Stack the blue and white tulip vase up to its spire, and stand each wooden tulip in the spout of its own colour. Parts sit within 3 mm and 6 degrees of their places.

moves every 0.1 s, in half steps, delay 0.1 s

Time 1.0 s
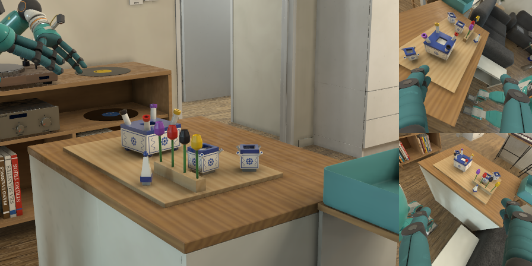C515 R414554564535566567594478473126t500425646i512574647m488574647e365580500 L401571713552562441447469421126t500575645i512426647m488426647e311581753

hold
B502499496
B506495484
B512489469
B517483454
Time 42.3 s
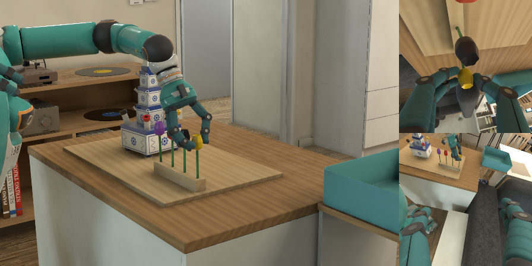C515 R412554518561566544571478433126t500425646i512574647m488574647e339580483 L499603608538588471584481551023t500521646i512481647m488482646e439551689

Lm500504500
Li500499501m500505500
Lt500498500m500501500
Lt500494499i500502500m500502499
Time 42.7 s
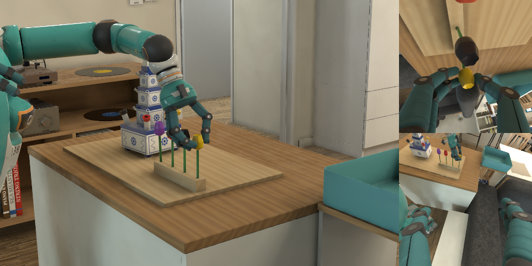C515 R412554518561566544571478433126t500425646i512574647m488574647e339580483 L499603608538588471584481551023t500523645i512480646m488485647e439551689

L500498500t500493498i500504499m500503498
L500482500t500494498i500505499m500505498
L500462500t500494498i500505499m500507498
L501442503t500493498i500506499m500508498
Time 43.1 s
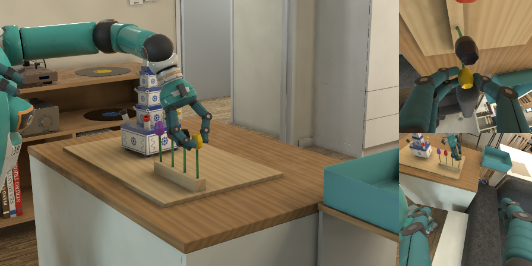C515 R412554518561566544571478433126t500425646i512574647m488574647e339580483 L499602608538588471584481551021t500521645i512481646m488485646e439550689

L502434511502498501500t500492497i500506498m500509497e494458501
L510436540501494506500m500508497
L518446569502490508500
L525460587502488511500
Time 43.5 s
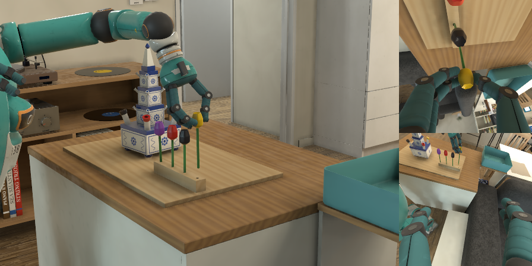C515 R412554518561566544571478433126t500425646i512574647m488574647e339580483 L499588612537589472583482552020t500520645i512482646m488486647e437543690

L526470593501488513500
L526476596503486514500
L525478597503486514500
L520476598504486512500
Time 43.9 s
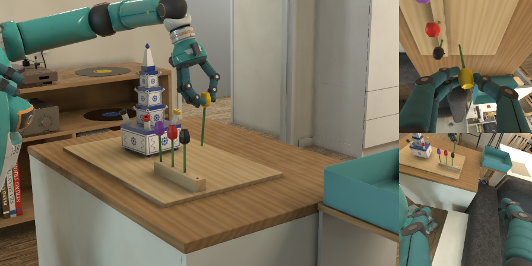C515 R412554518561566544571478433126t500425646i512574647m488574647e339580483 L504581632531592477579488560020t500520645i512482646m488486646e435540697

L513478601504486512500
L504478600506484513500
L495478599506484513500
L488476597504484512500
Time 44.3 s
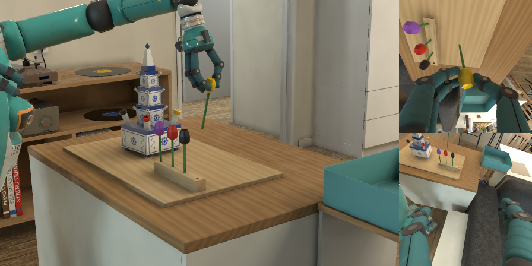C515 R412554518561566544571478433126t500425646i512574647m488574647e339580483 L507577653524595482573494568020t500520645i512482646m488486646e432537703

L482478598504484512500
L477478599507486512500
L476480596507486512500
L475482591505488510500
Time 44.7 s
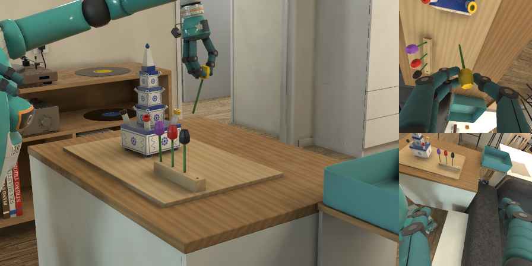C515 R412554518561566544571478433126t500425646i512574647m488574647e339580483 L503572675518598487566498575020t500520645i512482646m488486646e427534711

L475488584505490508500
L479504558504492505500
L486516529
L492514509
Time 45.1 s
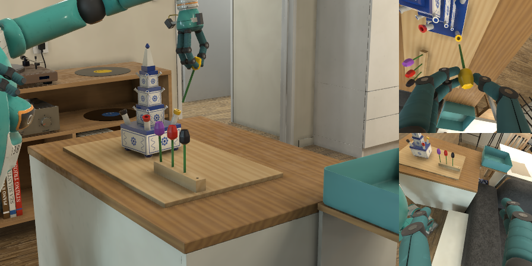C515 R412554518561566544571478433126t500425646i512574647m488574647e339580483 L497570692513599491560499580020t500520645i512482646m488486646e422533718

hold
L500500500
hold
L500502500499500502500
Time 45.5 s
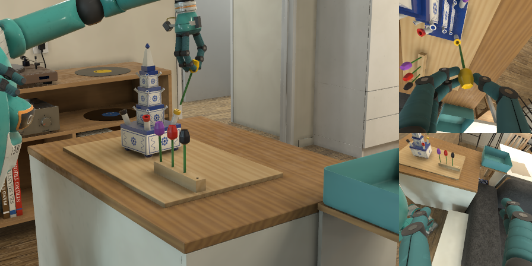C515 R412554518561566544571478433126t500425646i512574647m488574647e339580483 L496571693512599492559499581020t500520645i512482646m488486646e421534720

L497508498497500501500
L492514497497498501500
L489518498497498501500
L490520501
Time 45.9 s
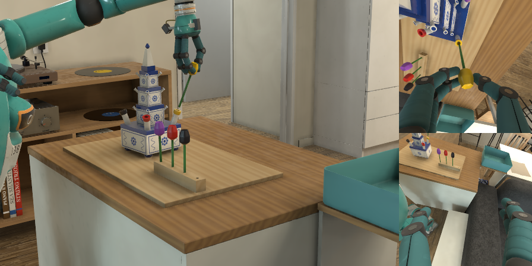C515 R412554518561566544571478433126t500425646i512574647m488574647e339580483 L495574693512599491559501581020t500520645i512482646m488486646e420535721

L490522501
L490526501
L490530501
L489530502
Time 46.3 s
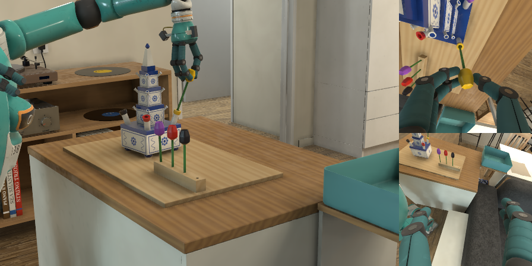C515 R412554518561566544571478433126t500425646i512574647m488574647e339580483 L493579693512599490559501581020t500520645i512482646m488486646e419537723

L488528500
L491524499
L494514501
hold
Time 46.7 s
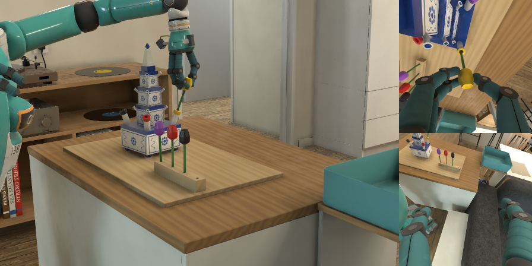C515 R412554518561566544571478433126t500425646i512574647m488574647e339580483 L491584693512599490559501581020t500520645i512482646m488486646e417540726

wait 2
Lt500496499i500503499m500504498
L500498500t500501500i500501500m500501500
Lt500501500i500498500m500499500
L500494500t500502500i500497500m500497500
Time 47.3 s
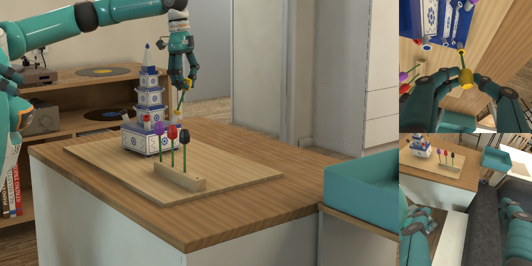C515 R412554518561566544571478433126t500425646i512574647m488574647e339580483 L491584693512599490559501581021t500522645i512482646m488485646e417540727

L499480502t500503500i500496500m500496500
L497462501t500508500i500492500m500488500
L497442491499498497500i500492500m500488500
L495432475500494496500i500493500
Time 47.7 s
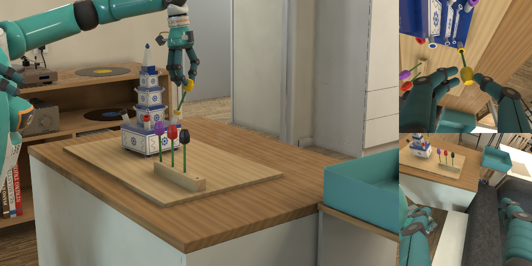C515 R412554518561566544571478433126t500425646i512574647m488574647e339580483 L491580693512599490559501581030t500526645i512477646m488480647e416538726

L495456442500492493500e506468483
L495490411500490493500
L491518399501488491500
L485532398499488490500
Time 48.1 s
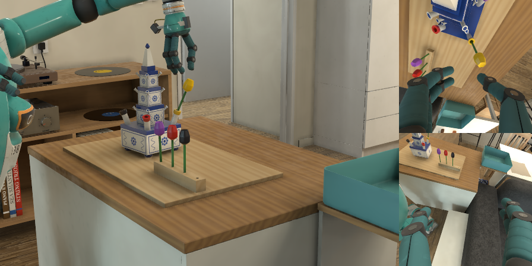C515 R412554518561566544571478433126t500425646i512574647m488574647e339580483 L490572679518598491553498585043t500531645i512470647m488471647e419533722

L473538402499488490500
L460538407499490490500
L447536416498490489500
L437538421498488489500
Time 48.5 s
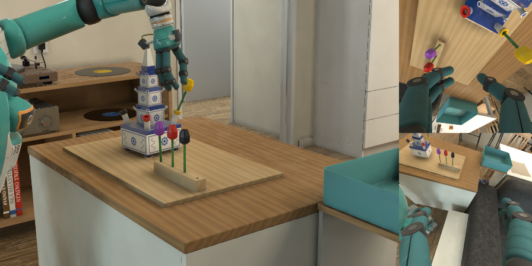C515 R412554518561566544571478433126t500425646i512574647m488574647e339580483 L485578660525597493546494589043t500531645i512470647m488471647e421534719

L436538430498488492500
L441538436497492493500
L465538458498496496500
L489536481
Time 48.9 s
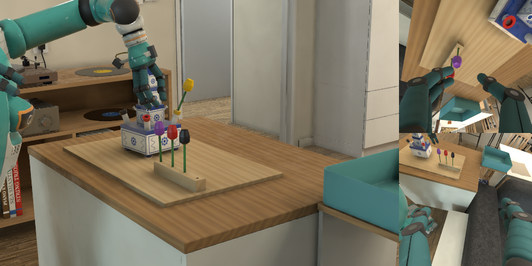C515 R412554518561566544571478433126t500425646i512574647m488574647e339580483 L472587645532595495539492592043t500531645i512470647m488471647e424535716

L500522493500498500500
hold
hold
hold
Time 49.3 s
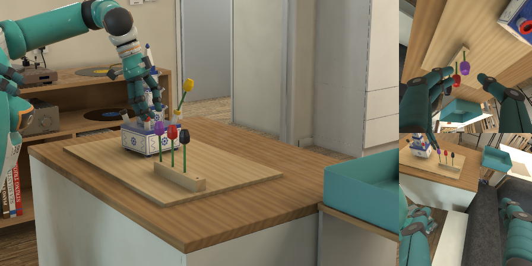C515 R412554518561566544571478433126t500425646i512574647m488574647e339580483 L471592642533594495537492592043t500531645i512470647m488471647e426537714

L507514500
L512528500499500502500t500496500i500503500m500503500e504510498
L514542500t500498500i500502500m500502500
L516544498t500496499i500504499m500504499
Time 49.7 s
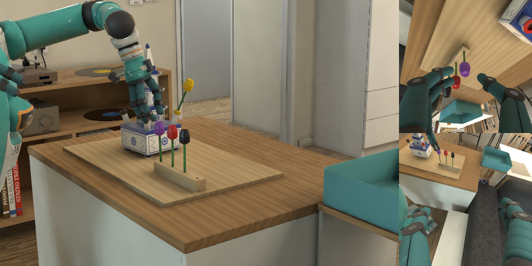C515 R412554518561566544571478433126t500425646i512574647m488574647e339580483 L472595642532595495537492592040t500529645i512471647m488472647e426539714

L512542496t500500501i500501500m500500501
L509530497t500501500m500499500
L506516499
hold
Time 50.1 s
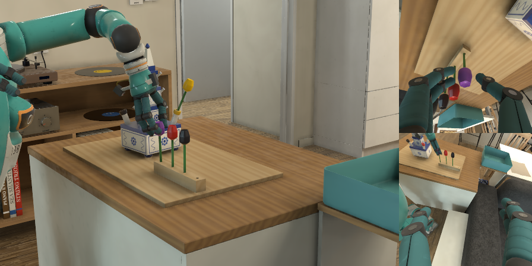C515 R412554518561566544571478433126t500425646i512574647m488574647e339580483 L475603641532595495537493592038t500528645i512473646m488473647e428543713

hold
hold
Lt500496500i500505500m500505500
hold
Lt500496500i500505500
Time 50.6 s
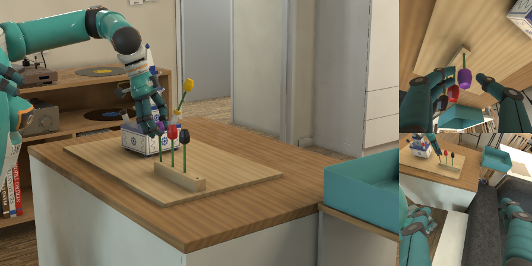C515 R412554518561566544571478433126t500425646i512574647m488574647e339580483 L475603641532595495537492592035t500527645i512475646m488474646e428543713

Lt500496500i500505500m500505500
Lt500496500i500505500m500505500
Lt500496500i500505500m500505500
Lt500496500i500505500m500505500
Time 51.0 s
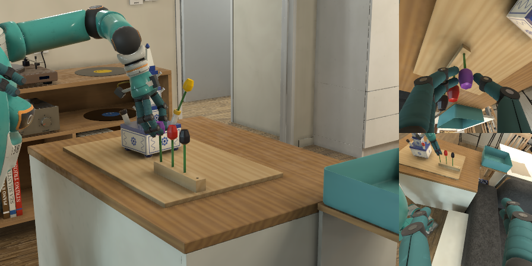C515 R412554518561566544571478433126t500425646i512574647m488574647e339580483 L475603641532595495537492592024t500522645i512481647m488481646e428543713

Lt500501500i500501500m500505500
Li500499500m500505500
Lt500501500m500505500
Li500501500m500501500
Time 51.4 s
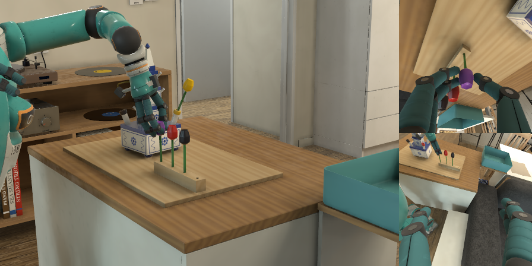C515 R412554518561566544571478433126t500425646i512574647m488574647e339580483 L475603641532595495537492592023t500523645i512481647m488485647e428543713

Lt500495499i500505499m500502499
Lt500493498i500506498m500503498
hold
L500490500t500493498i500505498m500504498
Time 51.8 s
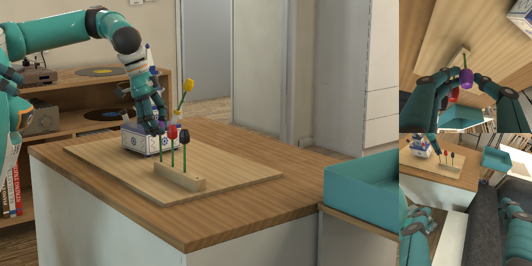C515 R412554518561566544571478433126t500425646i512574647m488574647e339580483 L475603641532595495537492592020t500522645i512483646m488486646e428543713

L498470499t500492497i500506498m500505498
L497448501
L495432504t500491497i500507498m500506498
L478432519497498501500
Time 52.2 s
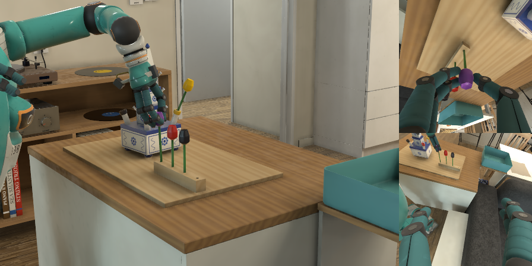C515 R412554518561566544571478433126t500425646i512574647m488574647e339580483 L474596642532595495538493592019t500521645i512483646m488486646e427540713

L454440542493494500500e455464547
L432454561492492502500i500508497
L424466570492492502500t500491497i500509497m500507498
L421474571491492503500t500489497i500510497m500508498
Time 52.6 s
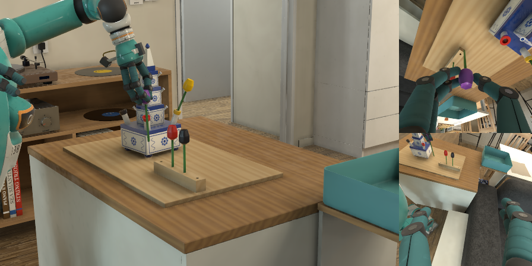C515 R412554518561566544571478433126t500425646i512574647m488574647e339580483 L463583651532594491534497594019t500520645i512483646m488486646e418533722

L421478571491490503500t500488496m500508497
L423478572491490503500
L422478573491490503500t500489496
L431476577491490503500
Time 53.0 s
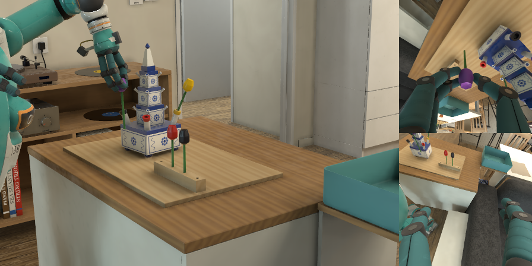C515 R412554518561566544571478433126t500425646i512574647m488574647e339580483 L447578666532594487527505596018t500520645i512483647m488487646e398531738

L446474587490490505500
L475472594490490505500
L509472596490490505500
L538472596491490503500
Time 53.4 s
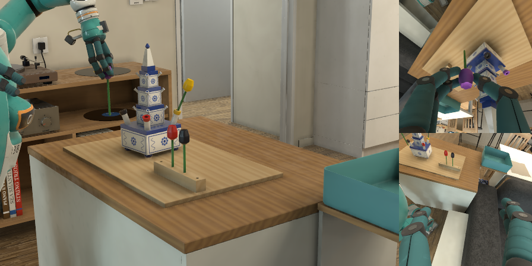C515 R411554518561566544571478433126t500425646i512574647m488574647e339580483 L438573685531593482520513597018t500520645i512483647m488487646e370530747

L556476591491490503500
L564478586491490503500
L566478583491490503500
L565480584491492503500
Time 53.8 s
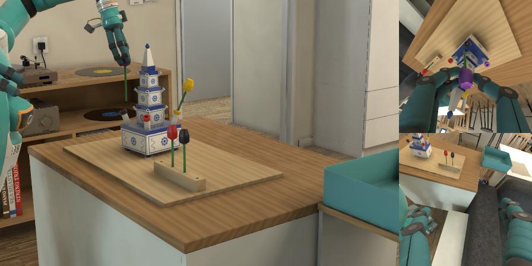C515 R412554518561566544571478433126t500425646i512574647m488574647e339580483 L449567704530592476512521597018t500520645i512483647m488487646e365531748

L565482584493492503500e539500494
L563494579493492503500
L559514571493492503500
L543534551494492501500
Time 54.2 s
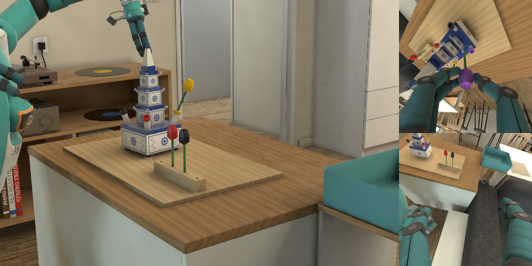C515 R412554518561566544571478433126t500425646i512574647m488574647e339580483 L462565721529591471507528596018t500520645i512483647m488487646e374532747

L521542523
L505532503500498500500
L499516497
hold
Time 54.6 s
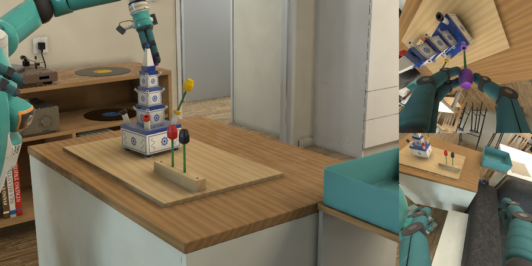C515 R412554518561566544571478433126t500425646i512574647m488574647e339580483 L467572726529591470504530595018t500520645i512483647m488487646e377535747

hold
hold
L498506496
L498512492501500503500
L498518492500502504500
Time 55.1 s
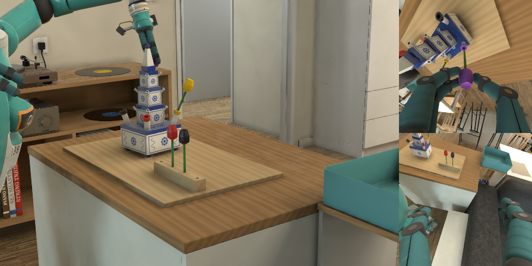C515 R412554518561566544571478433126t500425646i512574647m488574647e339580483 L466573726529591471504530595018t500520645i512483647m488487646e377535747

L498520492
L498522492
L498524492
L499526490
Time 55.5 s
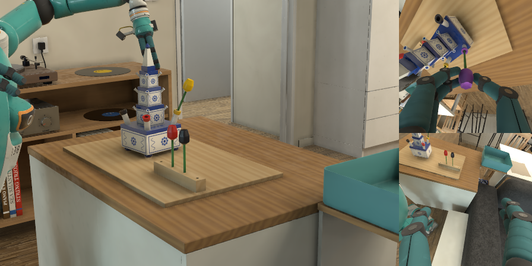C515 R412554518561566544571478433126t500425646i512574647m488574647e339580483 L466577724527592470504530595018t500520645i512483647m488487646e377536748

L499528490
L499526490
L498522492
L499514494
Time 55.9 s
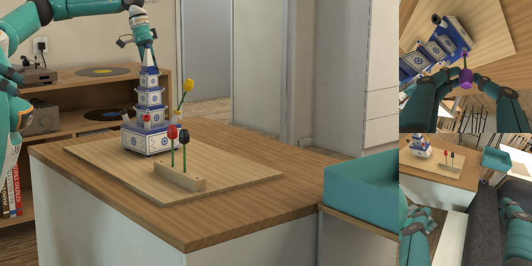C515 R412554518561566544571478433126t500425646i512574647m488574647e339580483 L466583722527592470504530595018t500520645i512483647m488487646e377537748

hold
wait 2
Lt500494498i500505498m500504499
L500498500t500501500i500501500m500501500
Lt500502500i500498500m500499500
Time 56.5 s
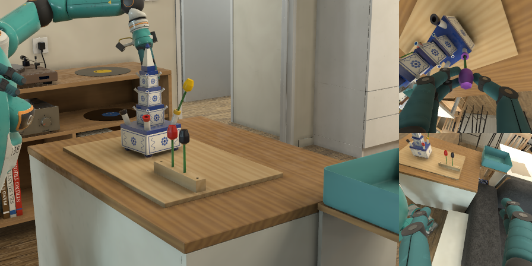C515 R412554518561566544571478433126t500425646i512574647m488574647e339580483 L466584721527592470504530595019t500521645i512483647m488486646e377537748

L499494502t500502500i500497500m500497500
L497480505t500503500i500496500m500496500
L494464506t500507500i500491500m500488500
L484442502503502499500t500508500i500490500m500487500
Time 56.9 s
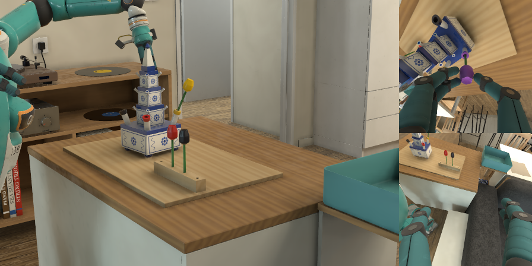C515 R412554518561566544571478433126t500425646i512574647m488574647e339580483 L465581722527592470504530595026t500524645i512480647m488483646e376537748

L473430490504504498500t500505500
L454444461505508496500
L442468432505510496500
L435492416508510495500m500499500
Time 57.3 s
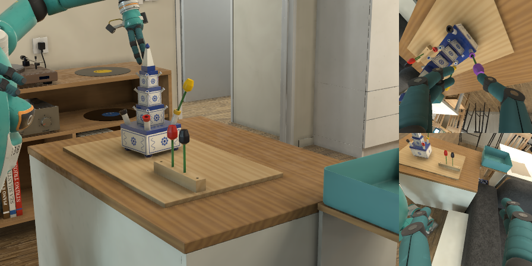C515 R412554518561566544571478433126t500425646i512574647m488574647e339580483 L458569716528592472508527596042t500531645i512471647m488472646e372534748

L436506411508512495500
L436512411506512494500
L439514411506512494500
L445514408506514494500
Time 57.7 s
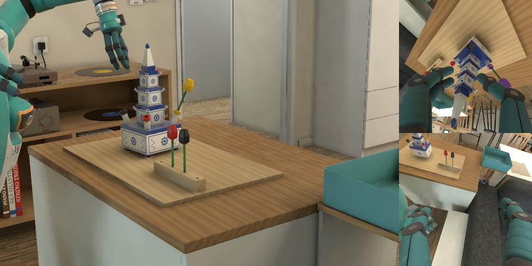C515 R412554518561566544571478433126t500425646i512574647m488574647e339580483 L443571695530592476518520596043t500531645i512470647m488471646e364531748

L455514404508514495500
L480514399507514497500e565492492
L510516399507514497500
L542514406508514495500
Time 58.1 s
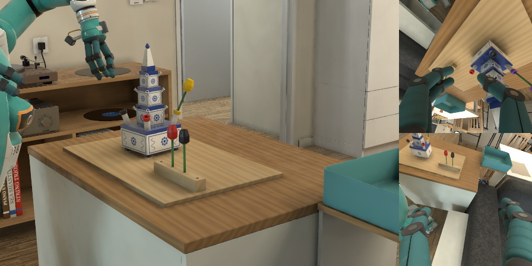C515 R411554518561566544571478433126t500425646i512574647m488574647e339580483 L438574676531593478527514595043t500531645i512470647m488471646e371531747

L564514415506512494500
L576512423506512494500
L579512425509514494500e609502437
L580512428509512494500
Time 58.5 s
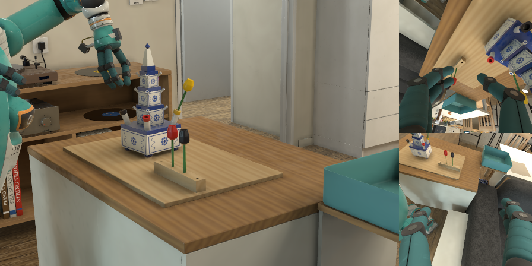C515 R412554518561566544571478433126t500425646i512574647m488574647e339580483 L451577658532593480537508593043t500531645i512470647m488471646e398531738

L581512426506512494500
L580518428506512494500
L578524431508512495500
L568538439508510495500
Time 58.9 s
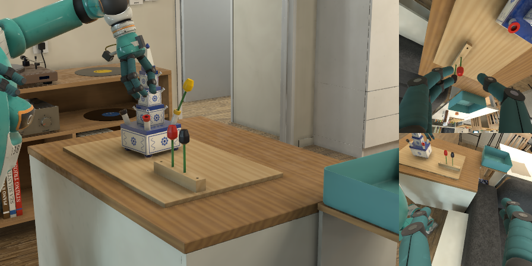C515 R412554518561566544571478433126t500425646i512574647m488574647e339580483 L469580643533593483545501589043t500531645i512470647m488471646e418533723

L556552450505508496500
L536554471502506497500
L516544489e510518492
L503524499
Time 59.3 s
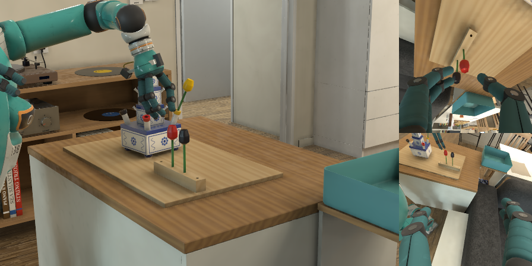C515 R412554518561566544571478433126t500425646i512574647m488574647e339580483 L479590634533593484550497587043t500531645i512470647m488471646e428538711

hold
L500500500
hold
L500502500i500501500
L504512498t500496499i500503499m500503499
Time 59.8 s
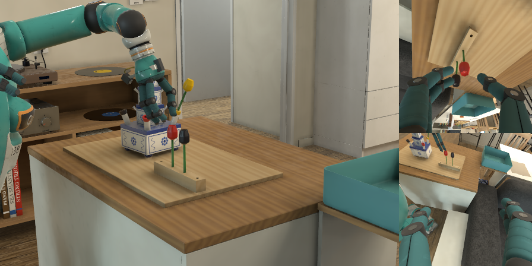C515 R412554518561566544571478433126t500425646i512574647m488574647e339580483 L480592634534593484550497587043t500531645i512470647m488471646e429539711

L512526493t500498500i500502500m500502500
L515538491498500499500t500496500i500504500m500503500
L517544492t500501500i500500501m500499500
L513538494t500501500m500499500
